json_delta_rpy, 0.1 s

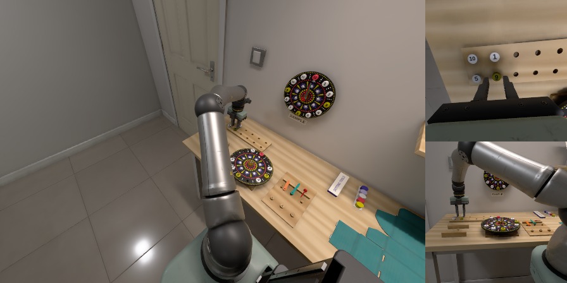R 464 -499 47, 0 0 -100, -100 -3 0, 31. Base. Camera -7 97 672, 53 -46 -72, -66 -76 0

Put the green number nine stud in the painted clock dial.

{"arm": {"position": {"x": -0.4, "y": 0.3, "z": -4.6}, "rotation": {"roll": 0.2, "pitch": -0.2, "yaw": -0.2}}}
